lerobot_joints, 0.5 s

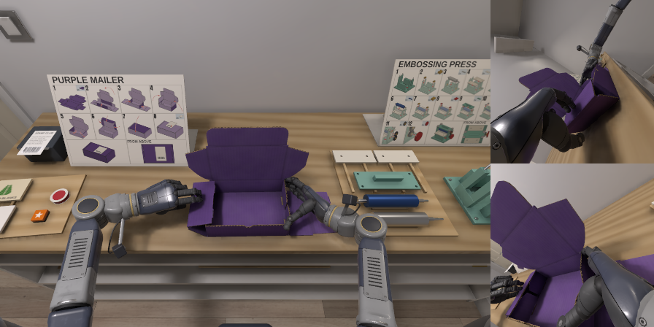R joints 62 1 -45 85 74 -67 -4, 468 -97 60, 1 96 -29, 99 -4 -10, 96, tips 18 -38 105, 21 130 107, 4 131 108, -13 131 104, -30 124 84. L joints 72 19 -60 78 95 -81 -110, 467 158 60, 44 -54 -71, -4 79 -62, 50, tips 15 -14 124, 23 -80 125, 6 -79 125, -10 -40 66, -22 -39 60. Torso joints 600. Base. Head 0 50. Camera 108 1 658, 64 0 -77, 0 -100 0
{"right_j1.pos": 62.2, "right_j2.pos": 0.8, "right_j3.pos": -45.4, "right_j4.pos": 84.9, "right_j5.pos": 74.4, "right_j6.pos": -67.3, "right_j7.pos": -3.5, "right_grip.pos": 100, "right_thumb_x.pos": 17.5, "right_thumb_y.pos": -37.5, "right_thumb_z.pos": 104.8, "right_index_x.pos": 20.8, "right_index_y.pos": 130.2, "right_index_z.pos": 106.9, "right_middle_x.pos": 3.6, "right_middle_y.pos": 130.6, "right_middle_z.pos": 107.9, "right_ring_x.pos": -13.0, "right_ring_y.pos": 131.4, "right_ring_z.pos": 104.4, "right_little_x.pos": -30.4, "right_little_y.pos": 124.3, "right_little_z.pos": 84.3, "left_j1.pos": 71.6, "left_j2.pos": 19.0, "left_j3.pos": -60.1, "left_j4.pos": 78.4, "left_j5.pos": 95.0, "left_j6.pos": -80.9, "left_j7.pos": -109.5, "left_grip.pos": 52, "left_thumb_x.pos": 14.9, "left_thumb_y.pos": -14.3, "left_thumb_z.pos": 124.2, "left_index_x.pos": 22.7, "left_index_y.pos": -80.2, "left_index_z.pos": 124.9, "left_middle_x.pos": 6.1, "left_middle_y.pos": -79.2, "left_middle_z.pos": 125.3, "left_ring_x.pos": -9.8, "left_ring_y.pos": -40.1, "left_ring_z.pos": 65.8, "left_little_x.pos": -21.6, "left_little_y.pos": -39.2, "left_little_z.pos": 59.5, "t1.pos": 600.5, "forward.pos": 0.0, "left.pos": 0.0, "turn_left.pos": 0.0, "pan.pos": 0.0, "tilt.pos": 49.9}

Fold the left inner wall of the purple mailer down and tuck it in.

{"right_j1.pos": 62.1, "right_j2.pos": 0.8, "right_j3.pos": -45.5, "right_j4.pos": 83.8, "right_j5.pos": 75.2, "right_j6.pos": -67.0, "right_j7.pos": -5.1, "right_grip.pos": 100, "right_thumb_x.pos": 10.7, "right_thumb_y.pos": -35.6, "right_thumb_z.pos": 105.9, "right_index_x.pos": 20.8, "right_index_y.pos": 126.2, "right_index_z.pos": 108.9, "right_middle_x.pos": 4.6, "right_middle_y.pos": 130.6, "right_middle_z.pos": 107.9, "right_ring_x.pos": -12.9, "right_ring_y.pos": 131.3, "right_ring_z.pos": 104.5, "right_little_x.pos": -30.5, "right_little_y.pos": 125.5, "right_little_z.pos": 83.3, "left_j1.pos": 63.5, "left_j2.pos": 24.1, "left_j3.pos": -62.6, "left_j4.pos": 78.3, "left_j5.pos": 96.6, "left_j6.pos": -77.5, "left_j7.pos": -100.8, "left_grip.pos": 52, "left_thumb_x.pos": 14.8, "left_thumb_y.pos": -14.7, "left_thumb_z.pos": 124.2, "left_index_x.pos": 24.7, "left_index_y.pos": -80.2, "left_index_z.pos": 125.9, "left_middle_x.pos": 6.1, "left_middle_y.pos": -79.4, "left_middle_z.pos": 125.3, "left_ring_x.pos": -9.9, "left_ring_y.pos": -40.1, "left_ring_z.pos": 65.9, "left_little_x.pos": -21.4, "left_little_y.pos": -39.2, "left_little_z.pos": 59.5, "t1.pos": 600.4, "forward.pos": 0.0, "left.pos": 0.0, "turn_left.pos": 0.0, "pan.pos": 0.0, "tilt.pos": 49.9}
